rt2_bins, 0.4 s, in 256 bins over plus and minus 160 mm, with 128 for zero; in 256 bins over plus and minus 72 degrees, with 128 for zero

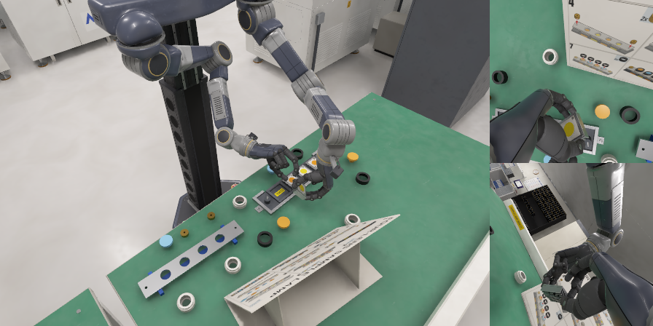R 472 -12 159, 81 -1 -59, 51 51 69, 24, tips 15 27 124, 24 67 125, 6 66 125, -10 39 64, -22 39 59. L 529 -14 133, -52 -51 -69, -50 -47 73, 45, tips 15 -17 124, 24 -76 125, 6 -76 125, -10 -43 56, -22 -42 51. Base. Camera 891 -544 906, -53 45 -72, 67 75 -3

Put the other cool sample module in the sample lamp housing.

0 115 76 126 127 141 128 121 128 115 128 128 141 128 128 142 128 128 129 129 128 128 128 119 129 126 131 121 122 175 128 128 128 128 128 128 128 128 128 128 128 128 128 128 128 128 128 128
